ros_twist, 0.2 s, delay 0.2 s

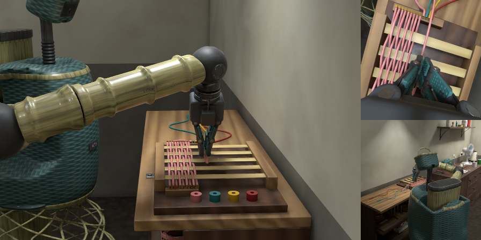R 658 -253 67, -10 29 -95, 94 33 0, 4. Base. Camera 925 -1334 432, -28 92 -26, 96 29 0

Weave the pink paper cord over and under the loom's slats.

twist: {linear: {x: -0.003, y: -0.009, z: 0.017}, angular: {x: 0.40, y: 0.13, z: 0.04}}
gripper: {position: 0.000}
cmd_vel: {linear: {x: 0.000, y: 0.000}, angular: {z: 0.00}}
